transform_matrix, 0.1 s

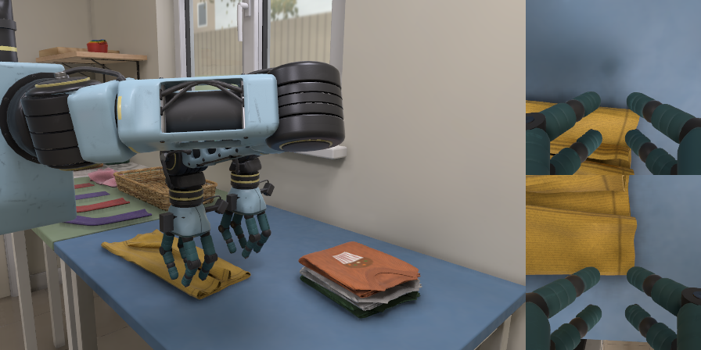R 292 -146 53, 0 0 -100, 2 -100 0, 21, tips 18 -18 131, 19 19 131, -19 18 131, -19 -18 131. L 450 -128 56, 0 1 -100, 10 -99 -1, 20, tips 18 18 131, 19 -18 131, -19 -18 131, -19 18 131. Base. Camera -124 -758 392, 69 69 -21, 71 -70 1
right matrix: 1.000 0.016 -0.002 0.292 0.016 -1.000 0.004 -0.146 -0.002 -0.004 -1.000 0.053; gripper: 0.021; thumb: 0.018 -0.018 0.131; index: 0.019 0.019 0.131; middle: -0.019 0.018 0.131; ring: -0.019 -0.018 0.131
left matrix: 0.995 0.102 -0.001 0.450 0.102 -0.995 0.005 -0.128 0.000 -0.005 -1.000 0.056; gripper: 0.020; thumb: 0.018 0.018 0.131; index: 0.019 -0.018 0.131; middle: -0.019 -0.018 0.131; ring: -0.019 0.018 0.131
base: 0.000 0.000 0.000

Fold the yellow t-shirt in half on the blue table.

right matrix: 1.000 0.030 -0.003 0.291 0.030 -1.000 0.004 -0.146 -0.003 -0.005 -1.000 0.048; thumb: 0.018 -0.019 0.131; middle: -0.019 0.019 0.131
left matrix: 0.998 0.055 -0.005 0.446 0.055 -0.999 -0.002 -0.136 -0.005 0.001 -1.000 0.048
